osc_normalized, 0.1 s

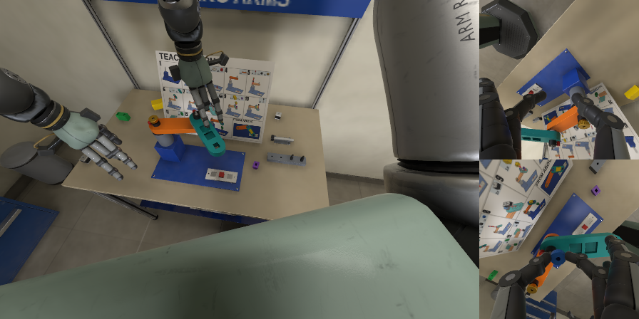R 550 12 1118, 0 2 -100, -94 -33 -1, 19, tips 0 -21 144, 23 78 145, 0 16 146, -23 80 145. L 473 272 1071, 10 -26 -96, 93 38 0, 40, tips 0 30 145, 23 -100 131, 0 -28 147, -23 -100 131. Base. Camera 121 -11 1482, 49 -11 -86, -22 -98 0

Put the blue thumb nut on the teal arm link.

[0.012, 0.037, 0.002, 0.000, 0.000, 0.000, 0.93, 0.000, 0.000, 0.000, 0.000, 0.000, 0.000, 0.000, 0.000, 0.000, 0.000, 0.000, 0.000, -0.001, -0.003, 0.001, 0.000, 0.000, 0.000, 0.36, 0.000, 0.000, 0.000, 0.000, 0.000, 0.000, 0.000, 0.000, 0.000, 0.000, 0.000, 0.000, 0.000, 0.000, 0.000]
